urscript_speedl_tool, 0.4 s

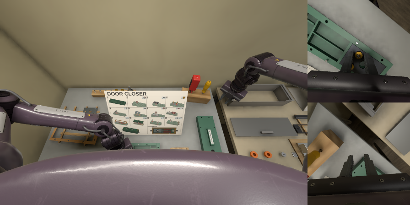R 417 626 374, 0 100 0, 71 1 -71, 26. L -151 715 83, 10 98 -17, -87 0 -50, 26. Base. Head 0 60. Camera 769, 0 87 50, 100 0 0

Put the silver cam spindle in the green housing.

speedl(in_tool([0.000, 0.000, 0.000, 0.00, 0.00, 0.00]), a=5) # right
rq_move(195) # right
speedl(in_tool([-0.043, -0.042, -0.160, 0.10, 0.00, -0.47]), a=5) # left
rq_move(167) # left
set_base([0.000, 0.000, 0.000])
set_head([0.00, 0.00])
